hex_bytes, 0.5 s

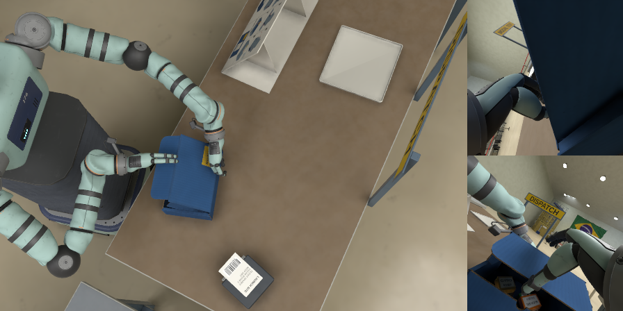R -303 1468 448, 64 75 18, 77 -63 -11, 81, tips 13 -12 103, 18 92 102, 3 92 104. L -133 1570 448, 26 93 -26, 7 25 97, 16, tips 13 -25 104, 18 -54 105, 3 -54 105. Base. Camera 2422, -6 95 30, 100 6 0

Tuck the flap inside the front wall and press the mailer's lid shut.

8168197BE8B17EF7F109280184280C7FF7C48118017AA805800800800800800800CD5800800800800800800800800800800800800
